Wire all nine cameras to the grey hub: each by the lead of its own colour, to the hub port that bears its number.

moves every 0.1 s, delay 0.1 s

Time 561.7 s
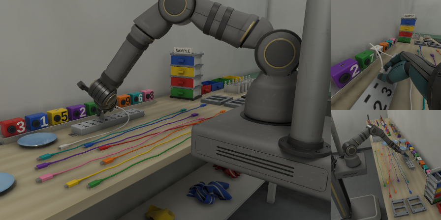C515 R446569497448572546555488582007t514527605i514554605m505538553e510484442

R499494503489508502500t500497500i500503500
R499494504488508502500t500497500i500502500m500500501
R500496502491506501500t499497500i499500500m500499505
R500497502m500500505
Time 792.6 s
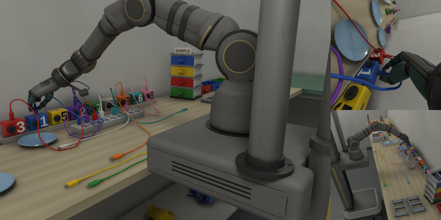C515 R399559474453582534431490428006t509528604i513554606m506538553e490484434

R497496501502492488500t501498500m500500502
Rt502498500m500499505
Rt502498500m499499506
R501500500500500499500t502499501m499499506
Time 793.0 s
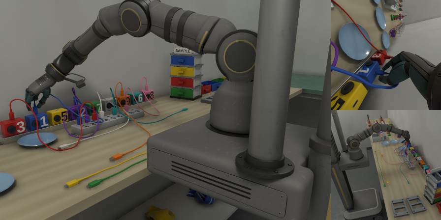C515 R398558474461586532437500423008t511525604i513555606m506537556e488490434

R501500500
hold
Rt501500500m500500502
hold
Rt501504500i500495500
Rt500506500i500493500
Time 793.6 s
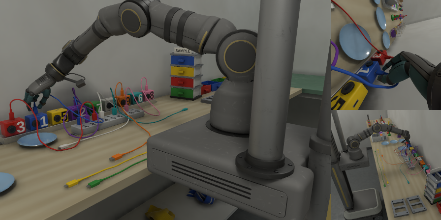C515 R398558474461587532436500423009t513524605i513555606m505536562e488490434

Ri500493500
Rt500502500i501493500
Rt501512496i502486495m500500499
Rt502523491i504476489m500500498
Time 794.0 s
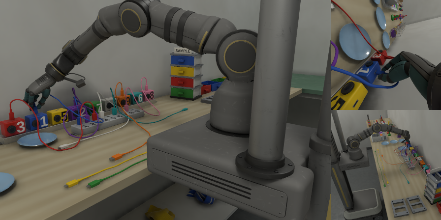C515 R398558474461587532436500423003t513527605i513550607m505536562e488490434

Rt504532485i506469482m500500497
Ri506470483m500500497
Rm500500497
Rm500500497
R501501501t504530485
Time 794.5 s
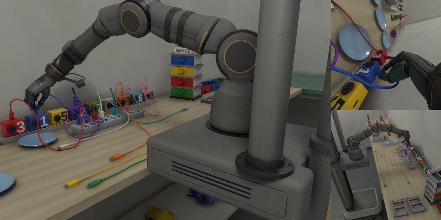C515 R398558474461587532436500423001t513529605i514548606m505536558e488490434

R501502501m500500497
R501503501
R500505502
R500506503m500501498
R499507503
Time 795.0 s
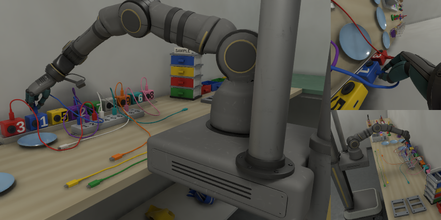C515 R398558474461586532436500423000t512529605i513548606m505536555e488490434

R499507503
R500507503
hold
R503507501
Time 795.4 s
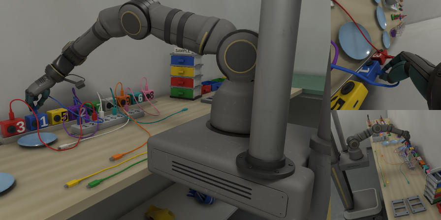C515 R398559474461586532436500423000t511530604i513549606m505537553e488491434

R505507499
R505507498
R504507500
R500506503
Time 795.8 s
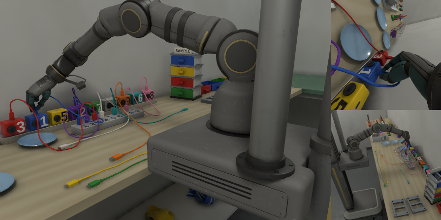C515 R399559474461586532436500423000t510531604i513549606m505537553e488490434

R498506505
R497506506
R499506505t507528487m500500499
R502506502t506529486
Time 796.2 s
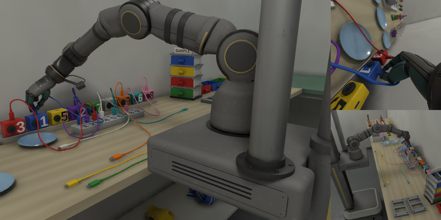C515 R398559474461586532436500423000t511531604i513549606m505537553e488491434

R504506500
hold
R503506501
R501506503
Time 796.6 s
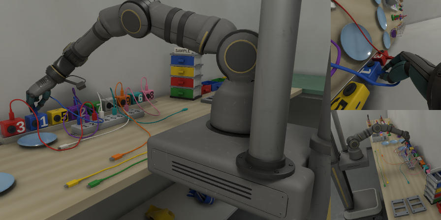C515 R399559474461586532436500423000t510531604i513549606m505537553e488490434

R500506504
hold
hold
hold
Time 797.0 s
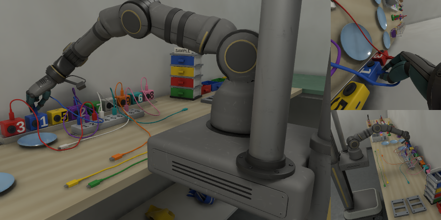C515 R399559474461586532436499423000t510531604i513549606m505537553e488491434

hold
R502507503
R503507503499501500500
R502507504
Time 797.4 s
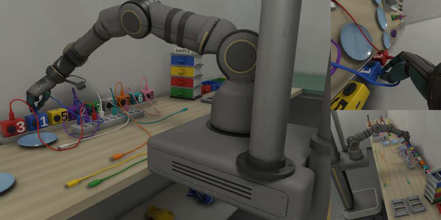C515 R399559474461586532436499423000t510531604i513549606m505537553e488491434

R501507505
R501507505500501499500
R502506504
hold
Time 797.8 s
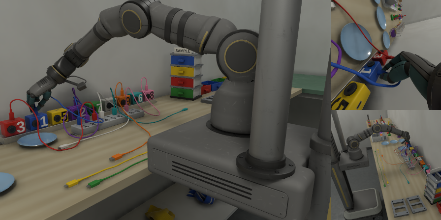C515 R399559474460586531436498423000t510531604i513549606m505537553e488490435

hold
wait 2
R501503502t503515494i503483493
R500500501500500500500t500501500i500499500
R500499500t500499500i500501500
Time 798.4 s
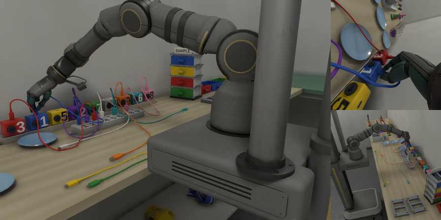C515 R399559474461586532436499424001t510531604i513551606m505537553e488490434

R501497499t500498500i500501500
R503492497t500498500
R507485495t500498500i500502500
R513470490t502494500i500505499m500499504
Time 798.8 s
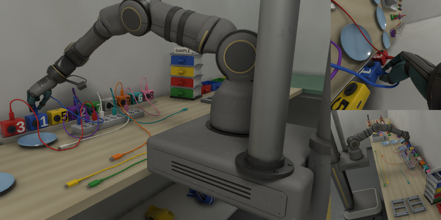C515 R399559474461586531436498424005t510528604i513553607m505537553e488489434

R520458485t502495500i500503499
R524448481t502498500i500501499m500500507
R526445480m500500505
R522453483m500500504
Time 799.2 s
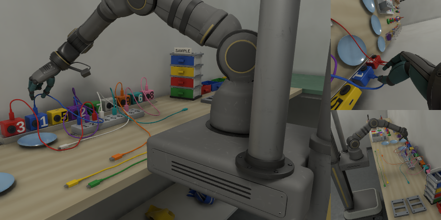C515 R405546469460586532436498424010t512524604i513555606m505536558e492478429

R518464487t501500500
R511478492m500500502
hold
hold
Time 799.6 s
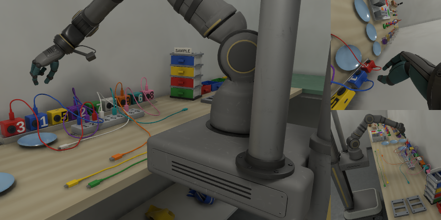C515 R410535465460586532436498424009t513524604i513555605m505536562e499466424

hold
hold
B499499500
B495492500
R501500501 B488478500
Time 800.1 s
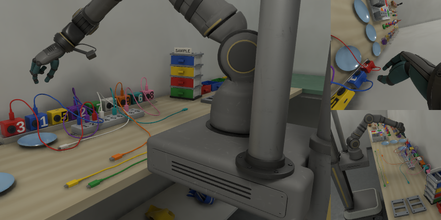C515 R410535465461586532436499424009t513524604i513555605m505536562e499466424

B481464500
B476457500
B477458501
B482467501
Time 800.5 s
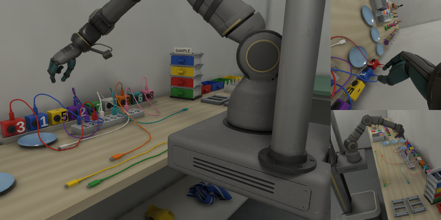C515 R424535471461586531436498424009t513524604i513555605m505536562e512466429

B490481500
hold
hold
hold
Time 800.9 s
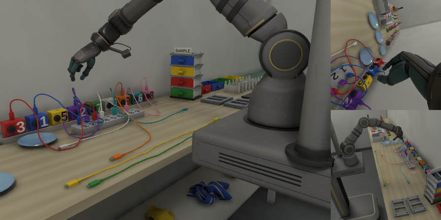C515 R434534475460586531436498423009t513524604i513555605m505536562e522466433

hold
hold
hold
R501500500t500499500
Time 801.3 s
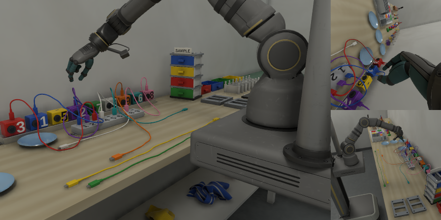C515 R433535474461586531436499423009t513524604i513555605m505536562e522466433

R503501498497502500500i500501500
R506502495493505500500t500499500
R512505489486510501500
R518507484480515501500
R523510479474519502500
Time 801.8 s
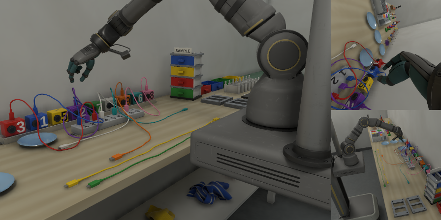C515 R435535473462588528433494426011t513523604i513556606m505536562e523465433

R527512476470521502500
R529513474468522501500
R530514474467523501500
R530515474466522500500
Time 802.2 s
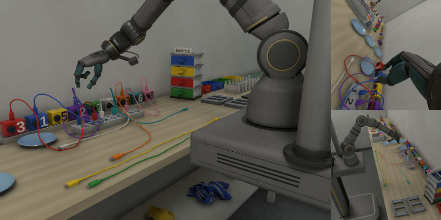C515 R442539465464593509419474447011t512523604i513556606m505536562e528461432

R530516474466522500500
R530516474466521500500
R530517473466520499500
R530518474466520499500
